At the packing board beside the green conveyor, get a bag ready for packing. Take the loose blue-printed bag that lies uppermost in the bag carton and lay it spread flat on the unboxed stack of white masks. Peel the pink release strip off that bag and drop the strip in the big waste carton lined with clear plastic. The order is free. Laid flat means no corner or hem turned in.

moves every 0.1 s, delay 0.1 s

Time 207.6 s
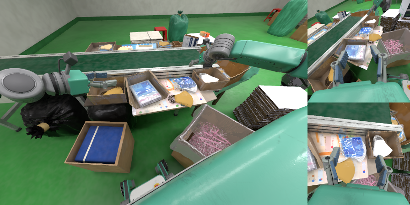C550 R568582391502572569600500497090e638543309 L454562330566537565571500429061e365504240 E475550

hold
hold
hold
hold
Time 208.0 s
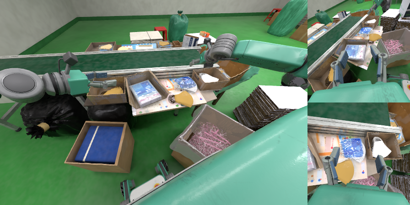C550 R568581391502572570600500497090e639543308 L454562330566538565571500429061e365504240 E475550

hold
hold
hold
hold
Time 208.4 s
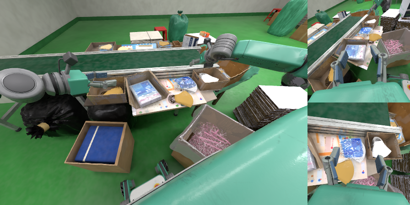C550 R568581391502572569600500497090e639543309 L454562330566538565571500429061e365504240 E475550

done
